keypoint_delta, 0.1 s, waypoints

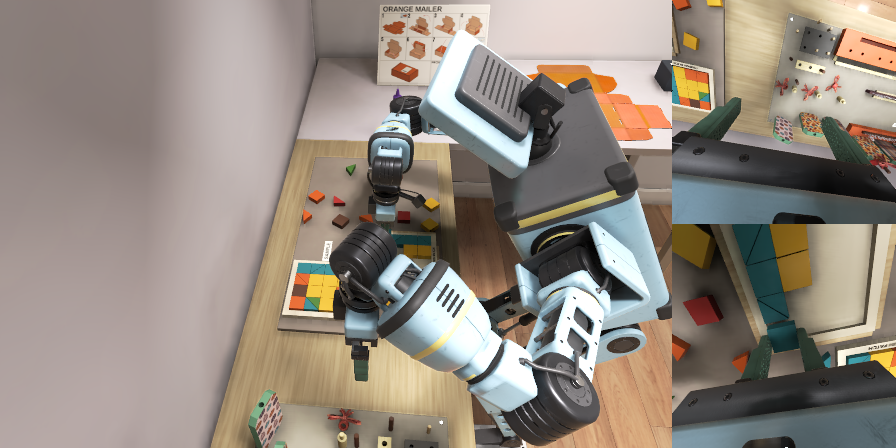R 89 963 934, -1 100 0, -10 -1 -99, 35. L 15 707 439, 0 100 0, -11 0 -99, 110. Base. Camera 1831, -3 70 71, 100 4 0

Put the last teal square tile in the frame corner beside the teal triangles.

R499501501499499491501500508 L500500501
